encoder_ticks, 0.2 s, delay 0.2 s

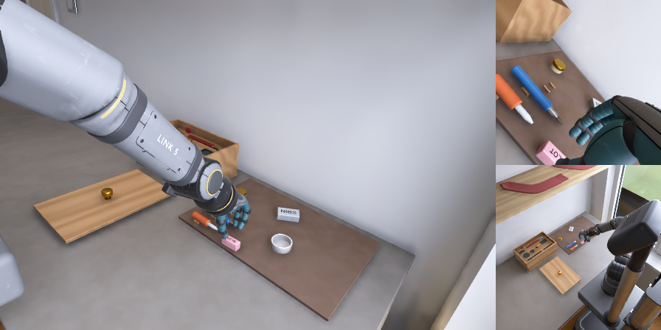R joints 68 54 43 106 -61 2 8, 514 -181 56, 7 1 -100, 99 8 7, 28, tips 13 19 105, 17 59 106, 4 59 106. Torso joints 574. Base. Camera 126 -512 472, 70 55 -46, 65 -76 9
2820,2665,2539,3249,1359,2072,2134,28,13,19,105,17,59,106,4,59,106,574,0,0,2048

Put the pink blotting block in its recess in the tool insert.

2781,2663,2494,3243,1365,2046,2144,28,13,19,105,17,59,106,4,60,106,573,0,0,2048
